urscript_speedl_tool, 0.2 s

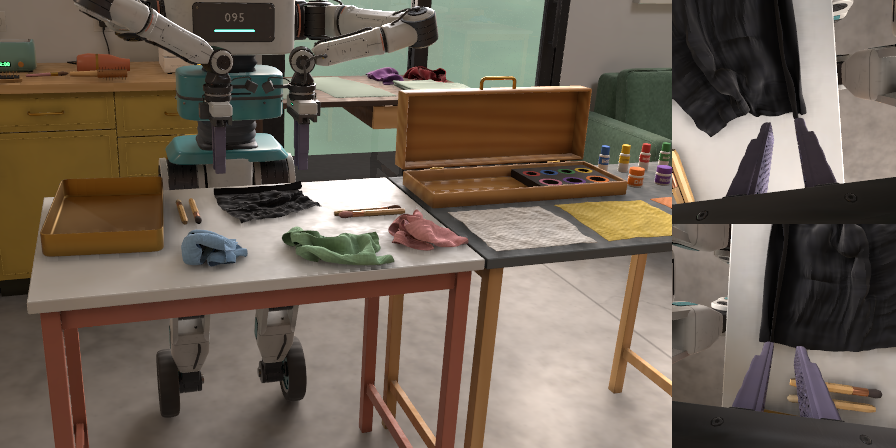R -270 535 1833, 0 100 1, 29 1 -96, 26. L -72 538 1899, 1 100 0, -28 0 96, 27. Base. Camera 618, 1 35 94, 100 -3 0

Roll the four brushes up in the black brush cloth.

speedl(in_tool([0.020, -0.046, 0.079, -0.03, 0.02, 0.00]), a=5) # right
rq_move(211) # right
speedl(in_tool([0.024, 0.032, 0.071, -0.01, -0.02, -0.01]), a=5) # left
rq_move(212) # left
set_base([0.000, 0.000, 0.00])
